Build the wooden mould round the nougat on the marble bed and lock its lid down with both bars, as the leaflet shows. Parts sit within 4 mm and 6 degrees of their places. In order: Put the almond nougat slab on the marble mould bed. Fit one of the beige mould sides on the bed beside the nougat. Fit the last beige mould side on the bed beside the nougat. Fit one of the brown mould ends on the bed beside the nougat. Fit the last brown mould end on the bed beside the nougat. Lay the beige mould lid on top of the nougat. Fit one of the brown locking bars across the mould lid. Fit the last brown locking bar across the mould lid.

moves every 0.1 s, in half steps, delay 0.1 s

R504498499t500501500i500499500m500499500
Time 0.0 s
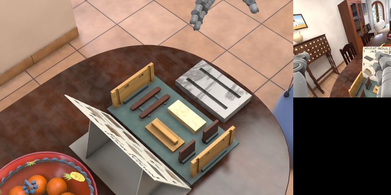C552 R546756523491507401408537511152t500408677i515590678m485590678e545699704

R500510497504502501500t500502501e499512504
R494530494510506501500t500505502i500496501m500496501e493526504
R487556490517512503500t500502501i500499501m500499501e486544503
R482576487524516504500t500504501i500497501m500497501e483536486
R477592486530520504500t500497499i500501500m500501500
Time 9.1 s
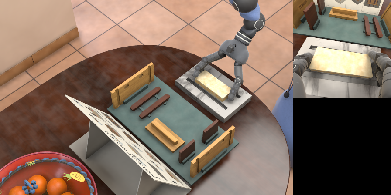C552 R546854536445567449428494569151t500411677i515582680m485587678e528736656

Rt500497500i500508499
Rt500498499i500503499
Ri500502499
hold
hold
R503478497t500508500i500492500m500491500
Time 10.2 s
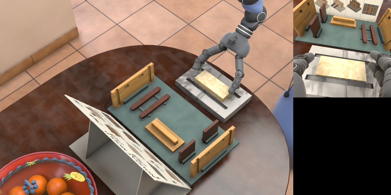C552 R546838533446566449428495569129t500423677i515575678m485574678e529721649

R495456408503504497500t500506500i500488500m500488500
R495478397501504496500t500506500i500489500m500488500
R495492394501504496500t500507500i500489500m500488500e512498408
R495498394501504496500t500508500i500489500m500488500e515500408
R497498395500504497500t500509500i500488500m500488500
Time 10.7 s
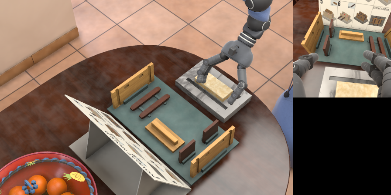C552 R544831507447570451430497571102t500433677i515558678m485557678e532716624

R497500395500504497500t500509500i500488500m500488500
R495500397501502496500t500509500i500488500m500488500
R497500395500502494500t500509500i500488500m500488500
R497500401499502496500t500509500i500488500m500488500
R497500407500502497500t500511500i500488500m500488500
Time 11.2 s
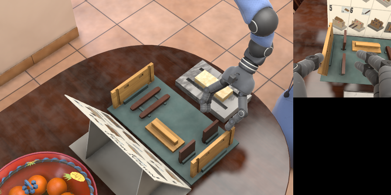C552 R542832477449573454433499574067t500448677i515538678m485537678e538720602

R497498429500502497500t500511500i500487500m500488500
R500498452t500512500i500488500m500489500
R500498477t500512500i500494500m500495500
R501498493t500513500i500496500m500496500
Rt500513500
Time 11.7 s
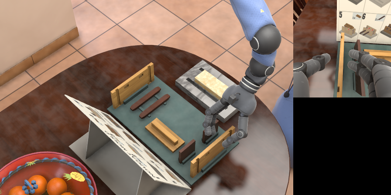C552 R541832465449573455433500575038t500464677i515524678m485524678e541722594

Rt500503499i500496499m500497499
Rt500507497i500493498m500493498
R503500500t500503499i500498499m500498499
R501512499t500508498i500497499m500497499
R499526496499500501500t500510498i500495499m500495499
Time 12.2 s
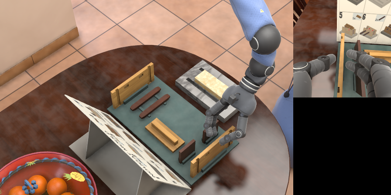C552 R541833465449573454433500574022t500475675i515519677m485519677e541723594

R496538493t500498501i500502501m500502501
R494542492t500497502i500504501m500504501
R499536493
R500526494m500503501
R500512497
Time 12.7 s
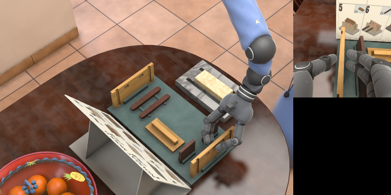C552 R539843464449573454433500574023t500476676i515522678m485522678e541730592

hold
R503498500i500501500
hold
Rt500504500i500496500m500496500
Rt500505500m500495500
